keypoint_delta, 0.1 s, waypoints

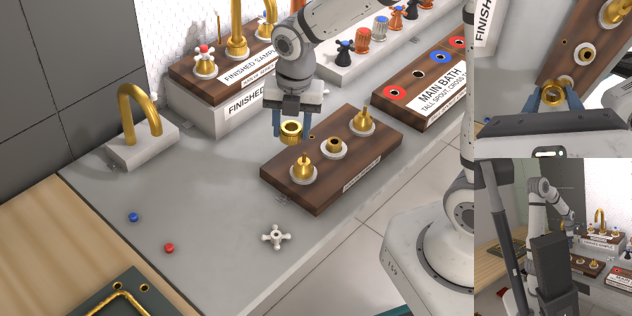R 88 769 826, 0 100 -1, 98 0 -19, 47. Base. Camera 894, -2 71 70, 100 3 0

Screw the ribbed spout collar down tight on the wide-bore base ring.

R551506519510500484492500520 B501500500
